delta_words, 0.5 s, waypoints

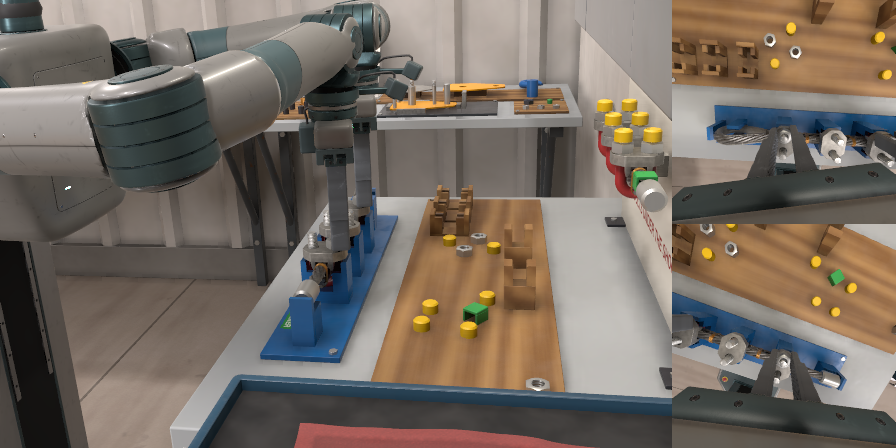R -16 356 979, 0 100 0, 0 0 -100, 23. L 23 356 1164, 0 100 0, 0 0 -100, 23. Camera 447, -2 33 95, 100 6 0

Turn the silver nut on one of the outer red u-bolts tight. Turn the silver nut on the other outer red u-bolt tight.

R left 4 down 1 near 6 cw 69 close 23 L left 4 near 5 cw 69 close 23
